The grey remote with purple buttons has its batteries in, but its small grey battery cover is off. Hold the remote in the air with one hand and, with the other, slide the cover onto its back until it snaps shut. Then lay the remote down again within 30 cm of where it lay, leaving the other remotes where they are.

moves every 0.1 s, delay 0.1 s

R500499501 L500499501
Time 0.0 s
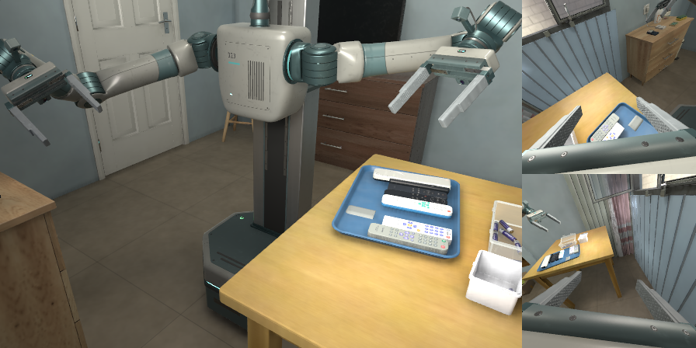C525 R391571465573548451432537436128e354577573 L579559447433565463458508590128e650540549

R500497501 L500497501
R500492501e501493499 L500492501e500493498
R500485502e500486499 L499484502e500486499
R499477502e500478499 L499476502e500478499
R499470502e500473499 L500470502e500474498
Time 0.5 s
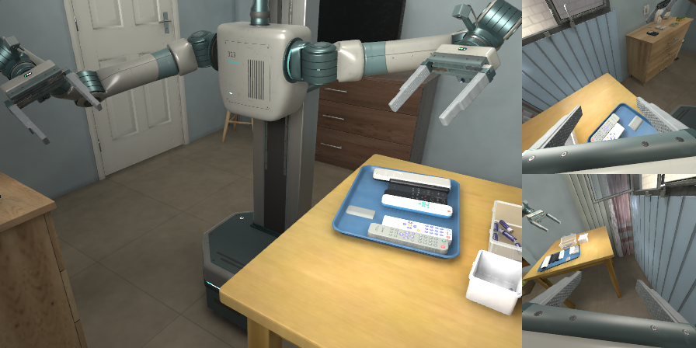C525 R391569465573548451432537436128e354575573 L579557447433565464458507590128e650538549

R499467501e500470498 L500468502e500471498
R500469501e501471498 L500469501e500472498
R501470501e501472499 L500470501e500471498
R500471502e501472499 L500470501e500471498
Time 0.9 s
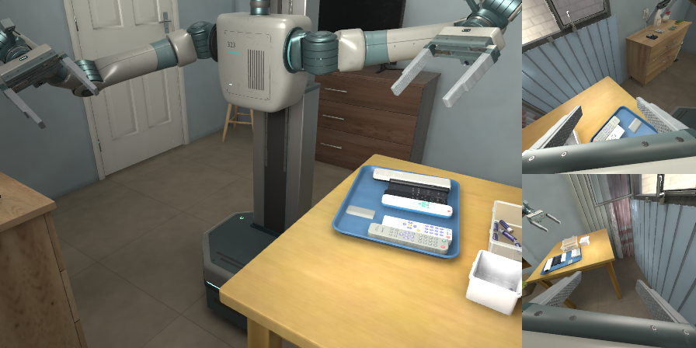C525 R391559465572548451432537436128e354566573 L579547447433565464458507590128e650530549

R500469502e500470499 L500469502e500470499
R500471502e500472499 L500471502e500472499
R500474502e500474499 L499473502e500474499
R500475501e501475499 L499474501e500475499
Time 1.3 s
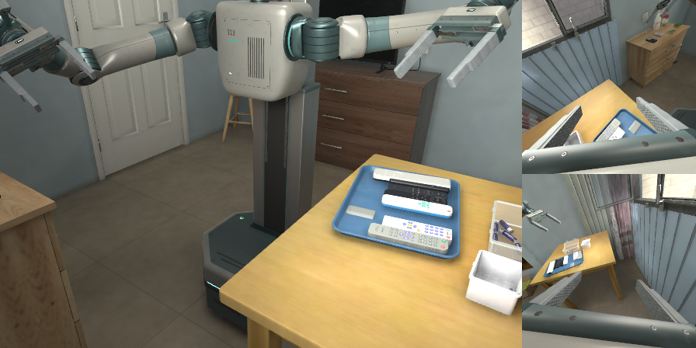C525 R391550465573548451432537436128e354556573 L579538447433565464458507590128e650520549

R500474501e501474499 L499473501e500474499
R499472501e501473499 L500471502e500472499
R499471502e501472499 L500471502e500472499
R500472502e501473500 L500472502e500472499
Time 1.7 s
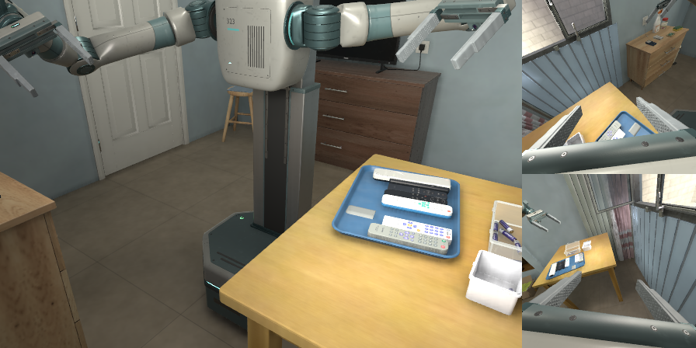C525 R391541465573548451432537436128e354548573 L578530447433565463458508590128e650512549

R500477502e501475501 L500477502e500473500
R500484501 L500484501e500480499
hold
hold
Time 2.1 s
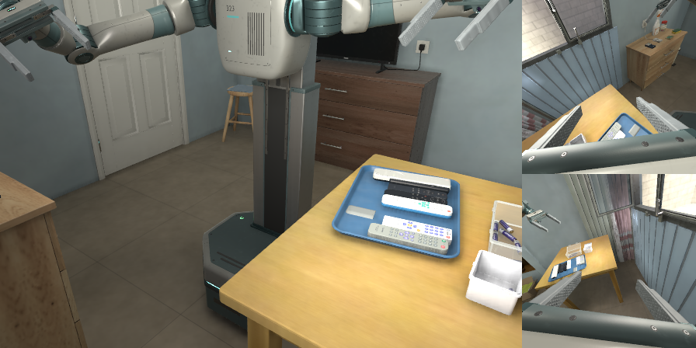C525 R391534465572548451432537436128e354540573 L579522447433565464458507590128e650503549

hold
hold
hold
R503501502 L500504500500497500500
R507505502499500501495 L501512498501494500500
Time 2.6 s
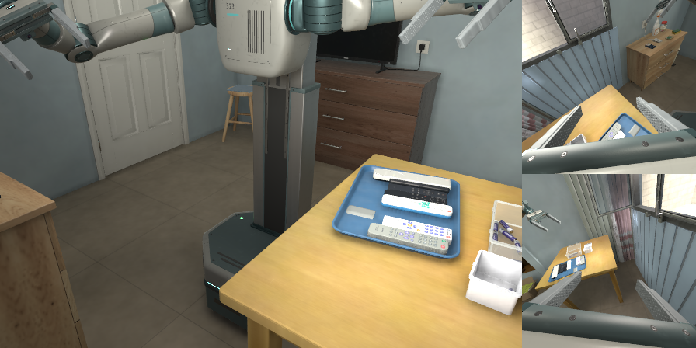C525 R391533465573548451432537436128e354539573 L579521447433565464458507590128e650502549

R514512501499500502500 L502525493503488500500
R520517501499499503497 L504536489504483501500
R525522500500499504500 L505545486505479501500
R527524499500499504496 L506550485505477501500
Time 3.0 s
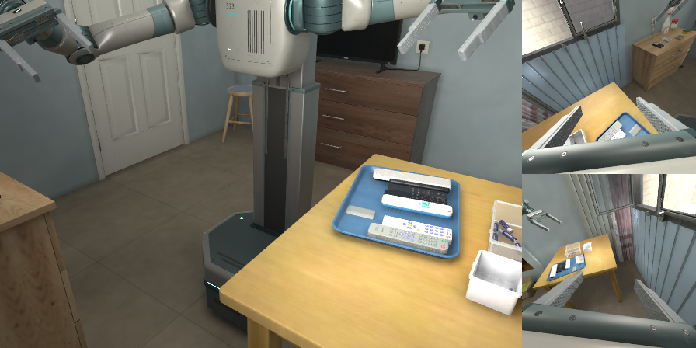C525 R394536465572549450432535436120e354541574 L579528445437566458449505586128e650501552

R528525499499499504500 L507553485505476501500
R528525499499500504496 L507553485505476501500e495473495
R528526500499499504500 L507553485505476500500e492466484
R527525500499499504497 L507552485506476500500
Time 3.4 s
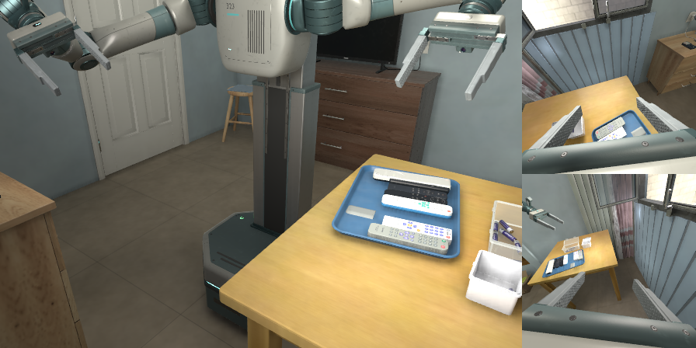C525 R403545464570552451431532435112e356546574 L581545439449568447428499569128e649494553

R526524500499499504500 L507549486505478500500e487458466
R524522500 L505545489505480501500e492479467
R523521500499500504496 L504543491505480501500e500510471
R525522500499499504500 L505545490505479501500e506538473
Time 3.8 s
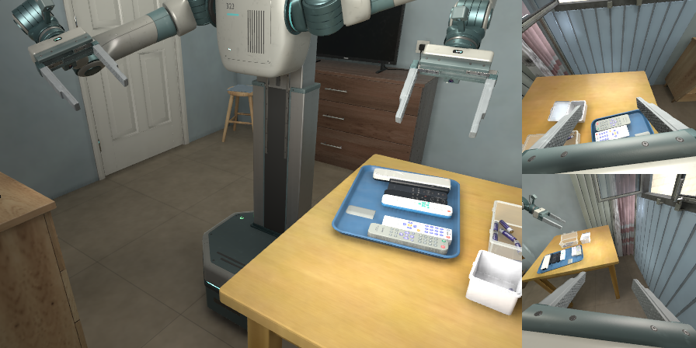C525 R412553464568555451430528434109e358551574 L584562434463571440413496549128e646483545

R527523500499499504496 L505543489505477501495
R528525499500499504500 L502538490505476501500
R528525499500499504497 L497528493505475501489
R528526499499500504500 L492517498505475500500
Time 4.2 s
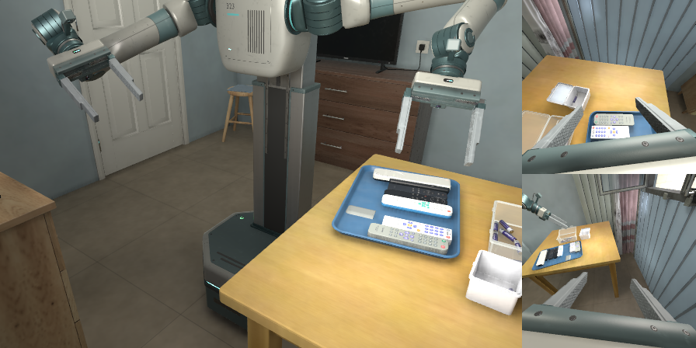C525 R420561463566557451429524434101e360555573 L585577431476574438404491527123e648495537

R528525500499500504496 L489510502505475500493
R528525500499499504500 L488506505505475500500
R528525500499499504496 L487506506506475501493
R528526499499499504500 L487506506506475501500
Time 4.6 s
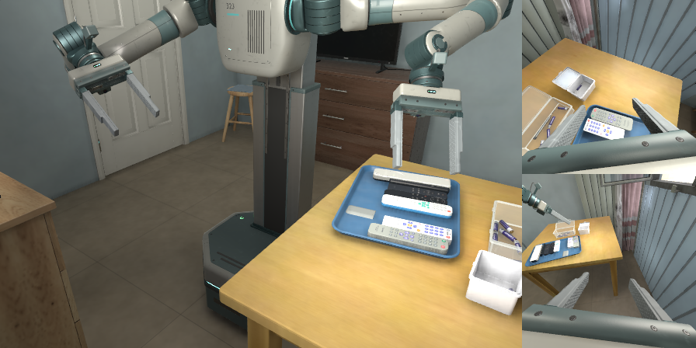C525 R429569463563560451428520433094e363559572 L582582430493578438401490499108e647505527

R528525499499500504497 L487506506506476501493
R528525499499500504500 L486506507506476501500
R528525500499499505496 L486506507506476500492
R528525500499499505500 L486505507506476500500
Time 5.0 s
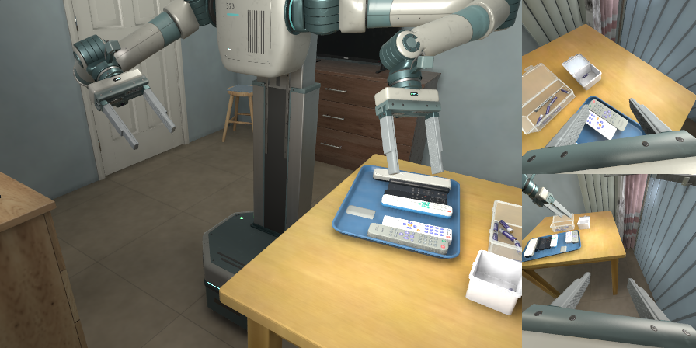C525 R439578462560562451428516433087e366563570 L578585431508582443405489471094e643509513

R528525499499499505496 L486505507506476500493
R528526499500499504500 L486505508505476501500
R529525499500499504497 L486506508505476501493
R529525500499499504500 L485506509505476501500
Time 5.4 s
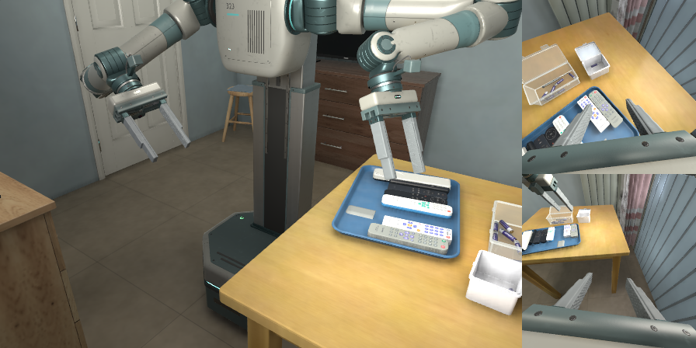C525 R448587461557565451428512432079e371567567 L573587433522585453416491446079e635513498

R528524499499500504496 L485506509506476500493
R528525500499500504500 L485506509506476500500
R528525499499500504496 L485506508506476500492
R528526500499499504500 L485507508506476501500
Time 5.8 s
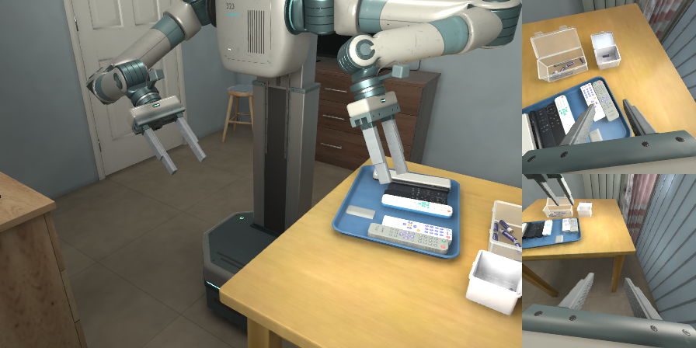C525 R457595461555567451428508431072e376571564 L568589436532588465434495425065e627516485

R528525499499499504497 L488512507505479501500
R528525499499499504500 L493520505504484501500
R528524499499500505496 L500529502502490500500
R527524499499500505500 L505537499501495500500
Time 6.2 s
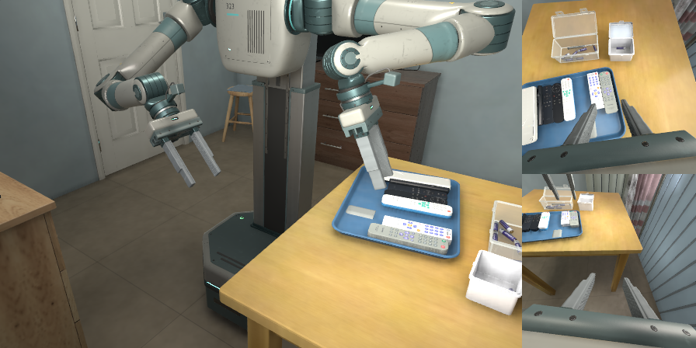C525 R466604460552569451428504430065e383575561 L564593437538590479454499411057e619518477

R524521500 L508537498
R518516500500499503500 L507531499
R511510501 L505520499
R506504501 L502510500
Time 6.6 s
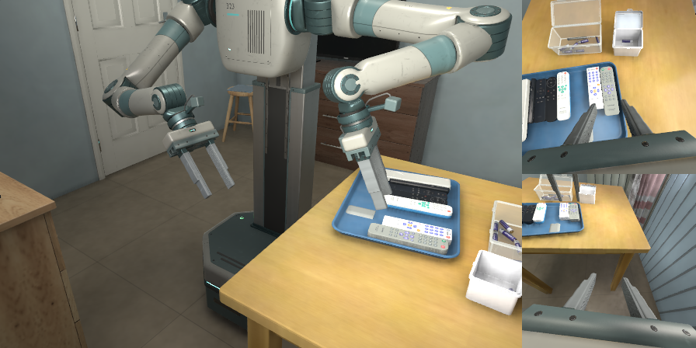C525 R474612459549572450428501430061e389579559 L566605437539591482458500409057e617521476

hold
R501500501
hold
L500499501
hold
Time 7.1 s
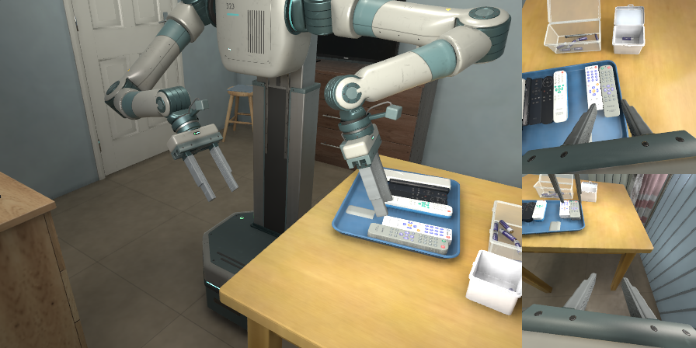C525 R476613459549572451429500430061e390579558 L567608436538591482458500409057e617521476

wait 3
R499498502 L499498502
L499497503
hold
R500498502
hold
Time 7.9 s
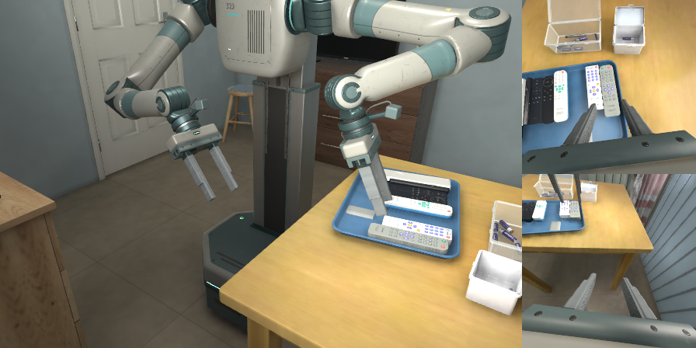C525 R476613460549572451429500430061e390579558 L567608437538591482458500409057e618521476

L500499501
hold
L500501501
L499504501
L499511501500499500500
L498520500
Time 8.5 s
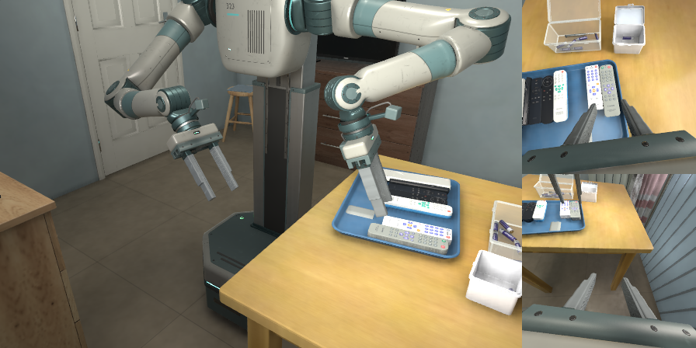C525 R476613460549572451429500430061e390579558 L567609437538591482458500409057e617521476

L497526500e490506491
L497528500
L497525500
L498520501
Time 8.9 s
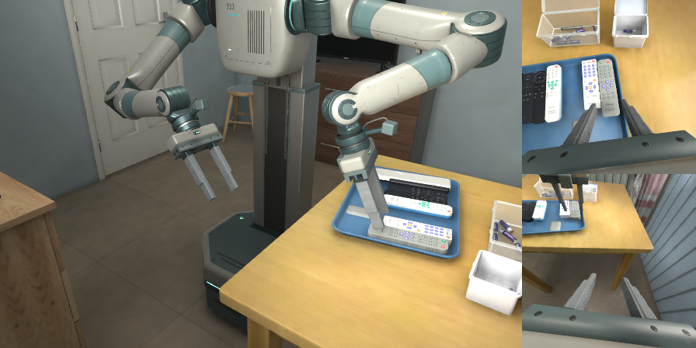C525 R476613460549572451429500430061e390579558 L566617436539591483459500409057e615523473

L499514501
L500509501
L500505501
hold
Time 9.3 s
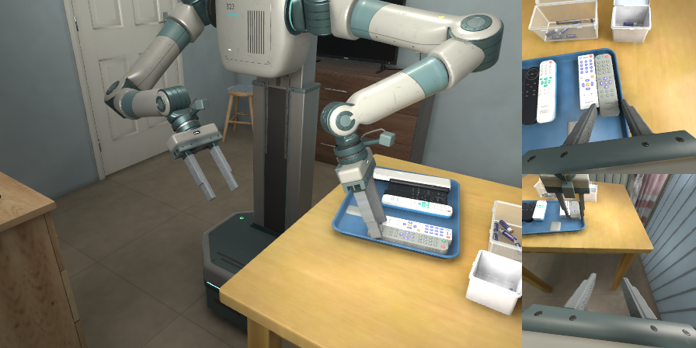C525 R476612460549572451429500430061e390579558 L565622436539591482459500409057e613525472

hold
hold
L500501502501500500460
L500501502501500500460
L501501502501500500460
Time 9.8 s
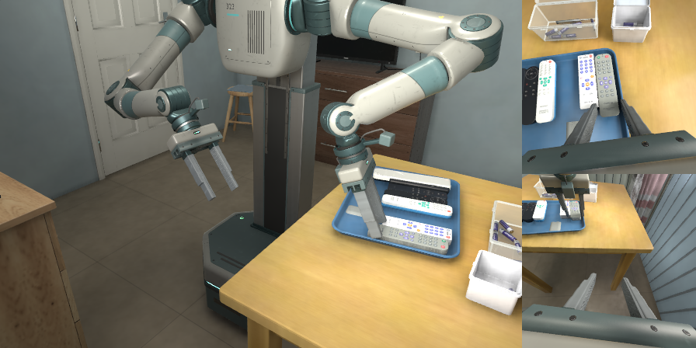C525 R476613460549572451429500430061e390579558 L565622436538591482459499409045e613525472

L501501502501500500490
L501501502501500500490
L501501502501500500490
hold
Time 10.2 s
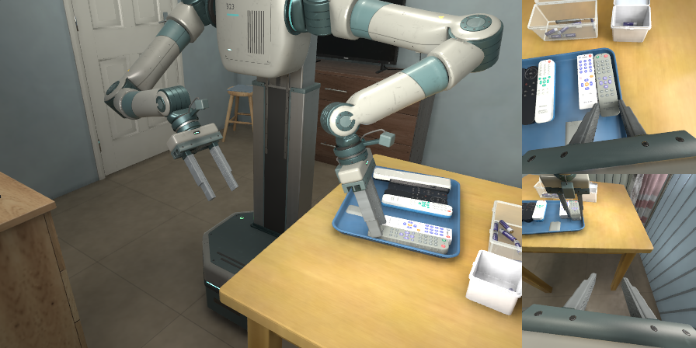C525 R476613460549572451429500430061e390579558 L565622436538591482459499409045e613525472

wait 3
L500497502
L500493502
L500484501
L499476501
L497472501499500500500
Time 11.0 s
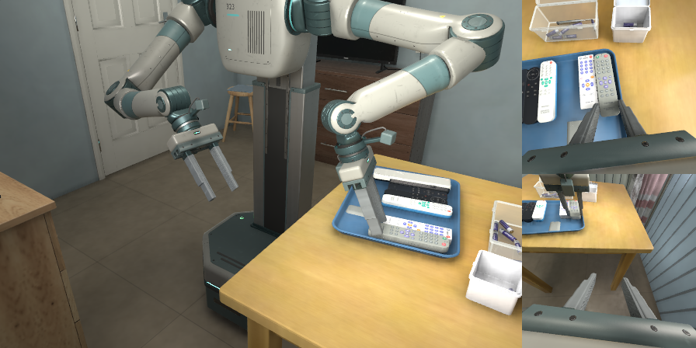C525 R476613460549572451429500430061e390579558 L565620436538591483459500409045e614525472

L493473501499501500500
L483480503499504500500
L471487504500507500500
L458494506500510499500
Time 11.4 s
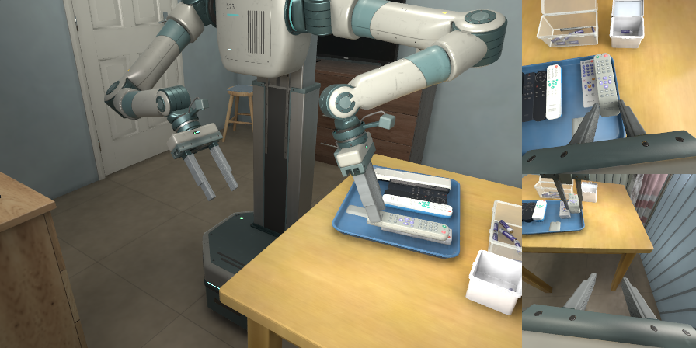C525 R476612460549572451429500430061e390579558 L563612436537591482457499410045e615523473

L449498507500512499500e465510474
L443501509500514500500e459509472
L441502509500514500500
L441501509500514500500
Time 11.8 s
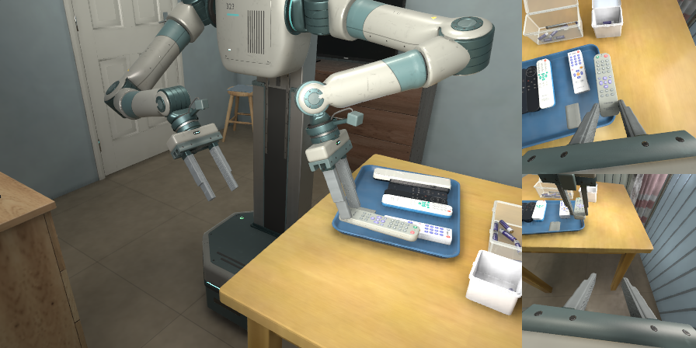C525 R476613460549572451429500430061e390579558 L546612438535591477445500416045e605525466

L442502509500514500500
L444503509500513501500
L450506509500512501500
L462512507499509500500
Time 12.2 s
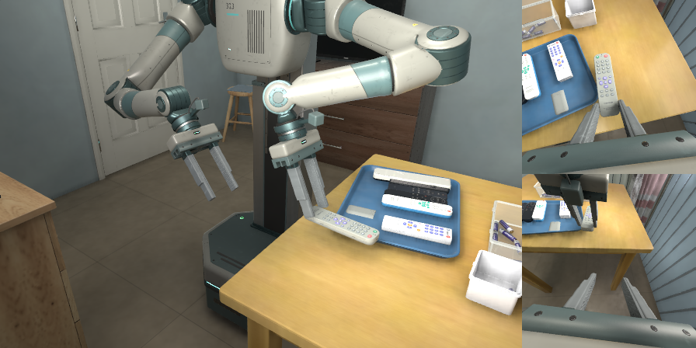C525 R476613460549572451429500430061e390579558 L528613441531591472433500426045e590529458

L475518505499506500500
L487521503
L495521501
L499516502500501500500
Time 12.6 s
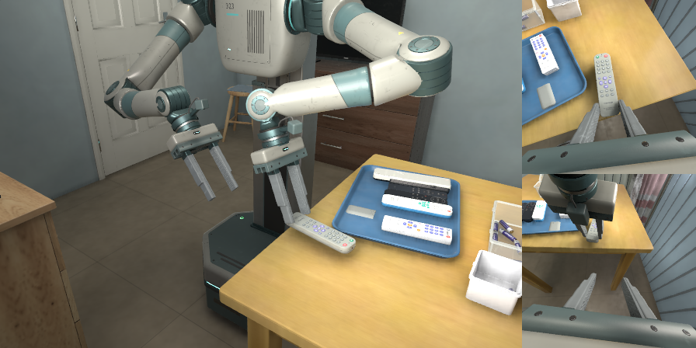C525 R476613460549572451429500430061e390579558 L519619442529591470428499430045e581534454

L499510501e497503499
Le497498498
hold
L500499501
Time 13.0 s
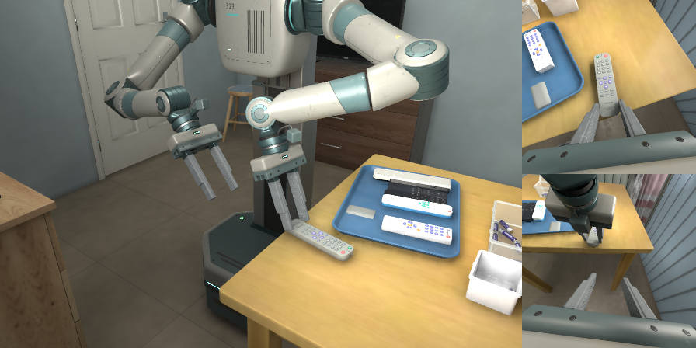C525 R476613460549572451429500430061e390579558 L519623442529591469428499431045e580535454

hold
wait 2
L500499501500500500517
hold
hold
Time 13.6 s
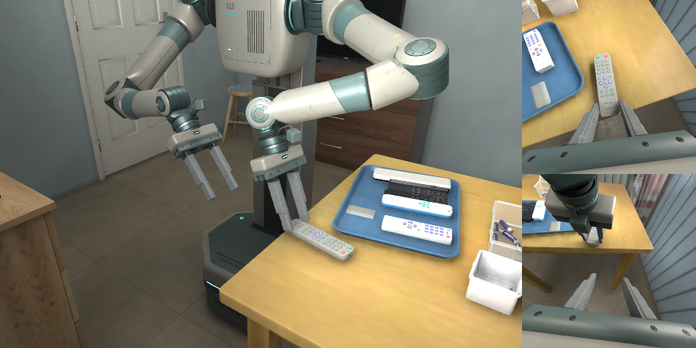C525 R476613460549572451429500430061e390579558 L519623442529591469428499431061e580535454

hold
L500498502
L500493502
L500487502
L501478502500501500500
L504472502501503500503
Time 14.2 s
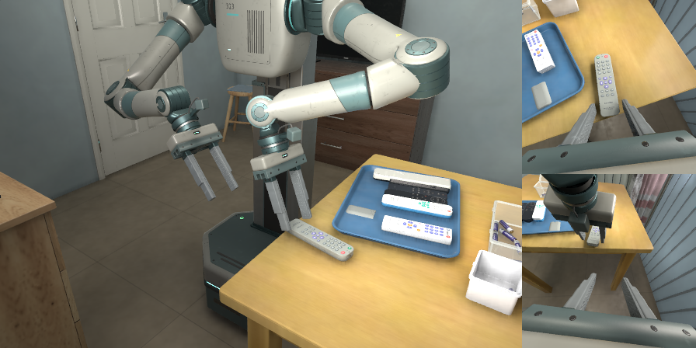C525 R476613460549572451429500430061e390579558 L519622442528591469428499431062e580534454

L509473504503508500500
L514480506505513501504
L520489508507518501500
L524495509508521501500
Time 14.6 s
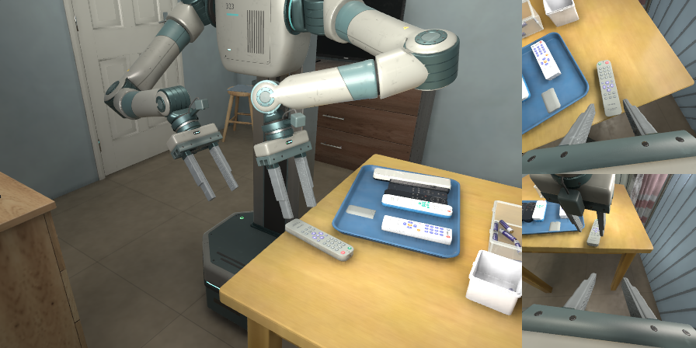C525 R476613460549572451429500430061e390579558 L521614443526592470423501436066e586530456

L526498510509522501500
R501499500 L526499511509523501504
R508499497 L526500511509523501500
R518499492 L526500511508523502500
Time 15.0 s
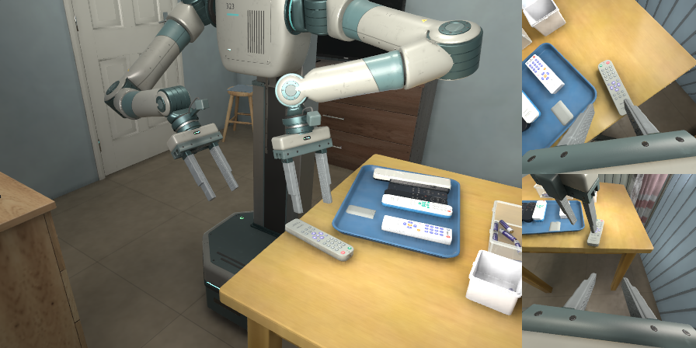C525 R476613460549572451429500430061e390579558 L529613445518595473410505457070e599526462

R533499485 L526500511508523502500
R547499478 L527500511509523502504
R557499473 L527500511509523501500
R561498470 L527500512509523501500
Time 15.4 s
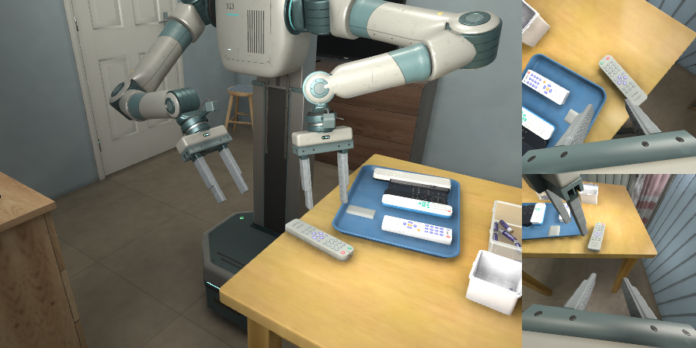C525 R484613455549572451429500430061e397579552 L538613449510597479402506482074e612523471

R561499471 L526499512508523501500
R559499472 L526499512509523502504
R556500476 L526499512509523502500
R551501479 L527499512509522501500
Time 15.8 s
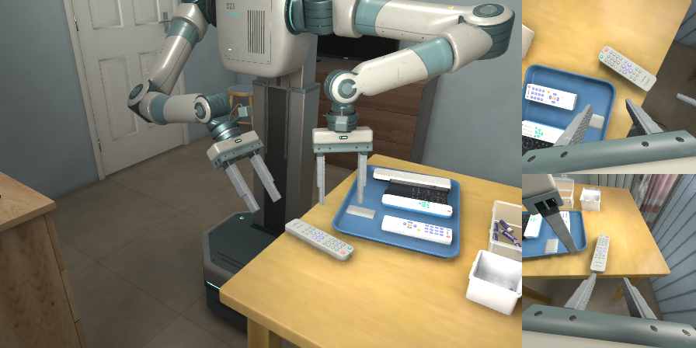C525 R504613446549572451429501430061e415577542 L547614452504599487401506509078e622519480

R543501483 L527500513508522501500
R534501487 L526502514508521501500
R522501492 L524507517506517501500
R512500496 L520512519504512501500
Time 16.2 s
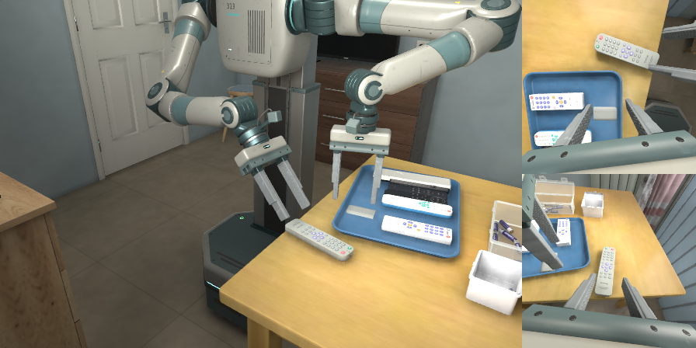C525 R520614439549572451429500430061e430575535 L555614456501600496406502533078e629516488

L515513519502506500500
L509511516
L505507510
L502504506
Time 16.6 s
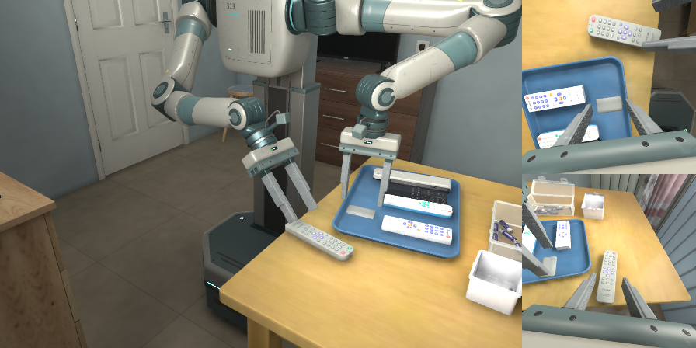C525 R523614438549572451429500430061e433574534 L561618461500600499410500543078e632515492

hold
hold
hold
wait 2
R500502502 L500500501500500500496
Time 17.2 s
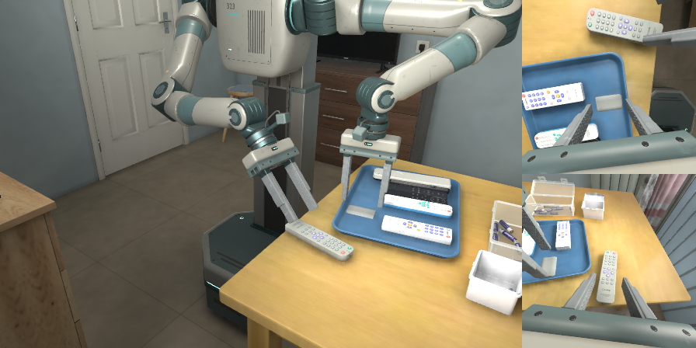C525 R523614438549572451429500430061e433574534 L562619462500600500410500543078e632515493

R500507502 L500502502500500500472
R501515502 L501505502500501500500
R500521502 L501507502500501500476
R500523503 L501509502
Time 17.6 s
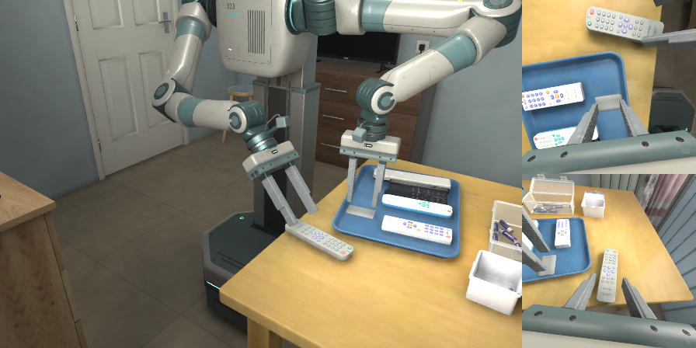C525 R523617438549572451429500430061e434575535 L562620463500600500410500543035e632515492

R500521503 L501510502
R500515503499500500500 L501511503
R500508501e501499499 L501510502
R500503501e499496497 L501508502
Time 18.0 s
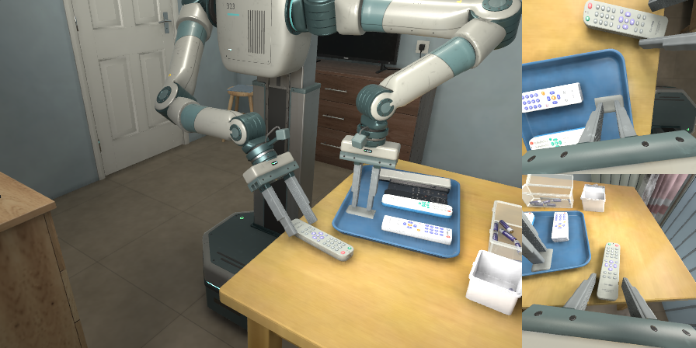C525 R523624438549572450429500430061e435578537 L562624463500600500410500544026e631515491

L502505500
L504503499
R500498502500500500478 L506501498
L509500496
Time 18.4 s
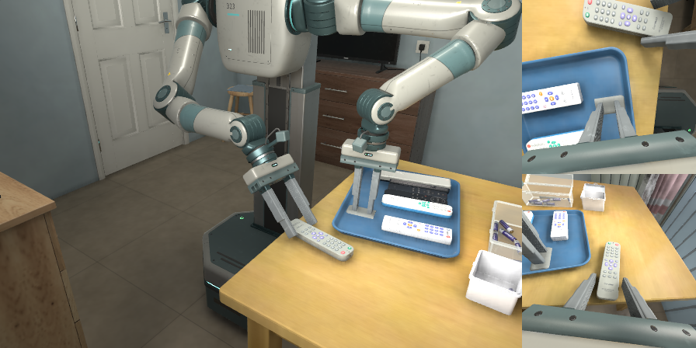C525 R523624438549572450429500430061e434577536 L563626463500600500410500544025e631516491

R500499501500500500460 L512500495
R500499501500500500490 L512500496
R500499501500500500490 L509499497
R500499501500500500490 L505496499
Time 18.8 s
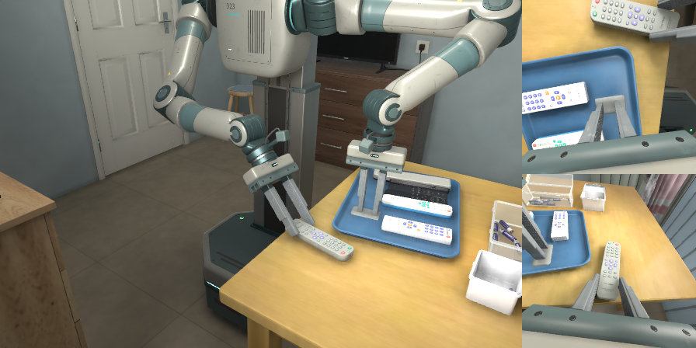C525 R523624438549572450429500430045e434577536 L566626461500600500410500544025e632515493

Re502499499 L502492500500500500520e503502504
L499488501
L498486502500500500530
L497487503
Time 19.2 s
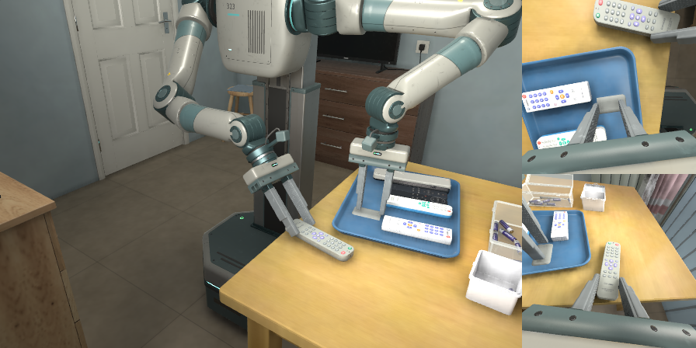C525 R523624438549572450429500430045e434577536 L567624461500600500410500544060e633515494

L498490503500500500507
L498492502
hold
L499496501
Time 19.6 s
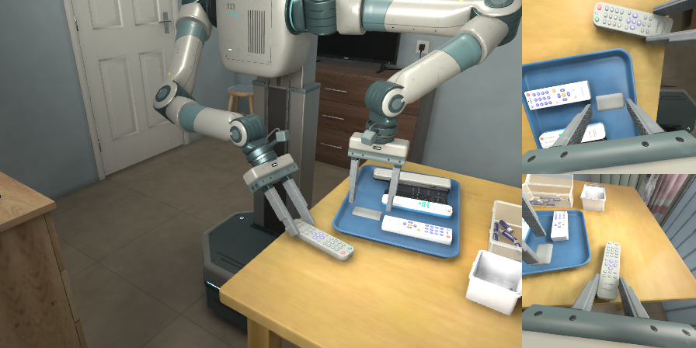C525 R523624438549572450429500430045e434577536 L566621461500600500410500544080e634515495

hold
hold
hold
L499502501
L499505501
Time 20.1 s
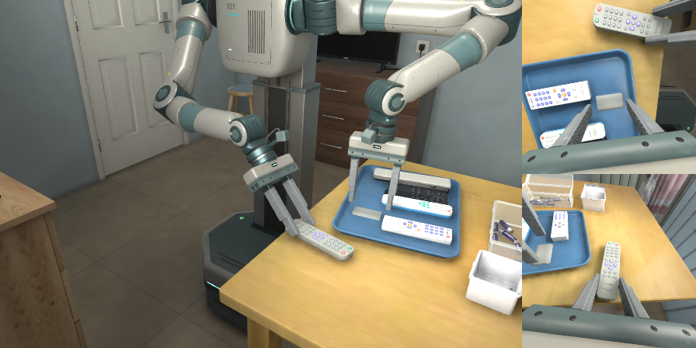C525 R523624438549572450429500430045e434577536 L566620461500600500410500544080e634514496

L498510502
L498513502500501499500
L498514502
L499513502
